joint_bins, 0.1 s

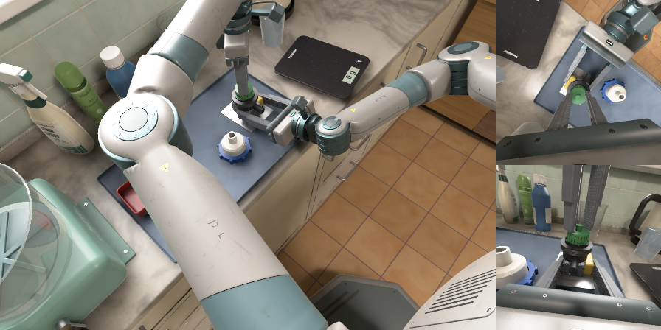R joints 60 29 -90 114 -13 -71 -93, 707 -29 973, 92 23 -30, 25 -97 0, 66. L joints 93 6 -88 64 91 -93 114, 711 -18 1063, 0 0 -100, -83 56 0, 34. Torso joints 767. Base. Camera 217 255 1650, 44 -22 -87, -57 -82 -8

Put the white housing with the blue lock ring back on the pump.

128 128 128 128 128 128 128 111 130 129 129 130 130 126 130 68 128 128 128 128
